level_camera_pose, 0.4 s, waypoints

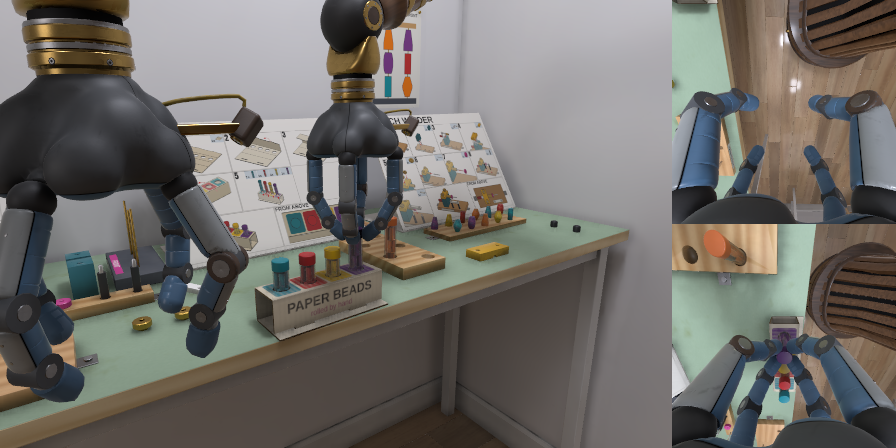R 24 170 615, 0 100 0, -19 0 -98, 17, tips 0 -17 178, 18 0 178, 0 19 178, -18 0 178. L -162 155 296, 0 100 0, 98 0 -18, 99, tips 0 60 179, 60 0 178, 0 -60 179, -60 0 179. Base. Camera 283, -1 25 97, 100 2 0
R506542404500600500481500402017t500500500i500500500m500500500r500500500 L460539324500600500598500482099t500500500i500500500m500500500r500500500 B500500500

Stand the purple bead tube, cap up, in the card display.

R506548404500600500481500402002t500510494i486500492m500484492r514500492 L459539324i500499500
